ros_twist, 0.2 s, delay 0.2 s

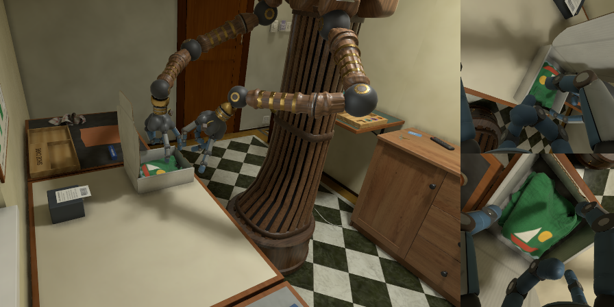R 760 -5 897, 3 0 -100, 1 100 0, 166, tips 0 -90 179, 97 0 182, 0 95 179, 26 0 113. L 698 198 999, 50 -34 -80, 84 -3 54, 29, tips 0 32 177, 146 0 157, 0 -17 179, 26 0 113. Base. Camera 1173 1208 1568, -49 -74 -47, -86 51 9

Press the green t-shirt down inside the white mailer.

right_twist: {linear: {x: 0.010, y: 0.000, z: -0.051}, angular: {x: 0.01, y: 0.04, z: 0.04}}
right_gripper: {position: 0.166}
right_thumb: {thumb_x: 0.000, thumb_y: 0.000, thumb_z: 0.000}
right_index: {index_x: -0.016, index_y: 0.000, index_z: 0.000}
right_middle: {middle_x: 0.000, middle_y: 0.000, middle_z: 0.000}
right_ring: {ring_x: 0.000, ring_y: 0.000, ring_z: 0.000}
left_twist: {linear: {x: 0.000, y: 0.000, z: 0.000}, angular: {x: 0.00, y: 0.00, z: 0.00}}
left_gripper: {position: 0.030}
left_thumb: {thumb_x: 0.000, thumb_y: 0.000, thumb_z: 0.000}
left_index: {index_x: 0.000, index_y: 0.000, index_z: 0.000}
left_middle: {middle_x: 0.000, middle_y: 0.000, middle_z: 0.000}
left_ring: {ring_x: 0.000, ring_y: 0.000, ring_z: 0.000}
cmd_vel: {linear: {x: 0.000, y: 0.000}, angular: {z: 0.00}}
